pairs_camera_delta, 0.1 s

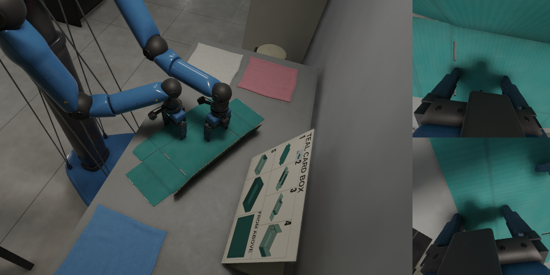R -132 -34 1162, -3 62 78, 69 58 -44, 94. L 42 -24 1169, -5 60 80, -74 51 -44, 94. Base. Camera 934, 6 -60 -80

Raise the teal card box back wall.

R: position x=+9 y=+3 z=-4 rotation rx=-0.7 ry=+0.8 rz=-0.2 | L: position x=-6 y=+12 z=+21 rotation rx=+0.6 ry=+0.0 rz=+0.9 grip=+1 | base forward=+0 left=+0 turn_left=+0.0
